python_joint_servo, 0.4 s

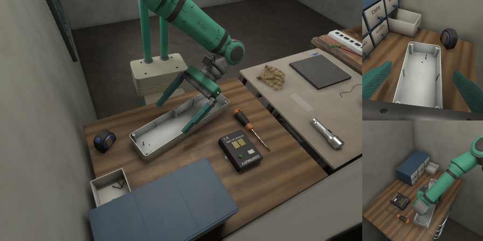R joints 48 106 -123 124 56 -102 -28, 570 -216 92, 27 -78 -57, -95 -32 0, 128. Camera 955 -360 613, -55 25 -80, 35 94 6
arm.servo_j([0.830, 1.848, -2.149, 2.170, 0.977, -1.776, -0.493])
arm.gripper.move(0.128)

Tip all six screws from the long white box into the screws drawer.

arm.servo_j([0.804, 1.771, -2.208, 2.130, 0.915, -1.776, -0.463])
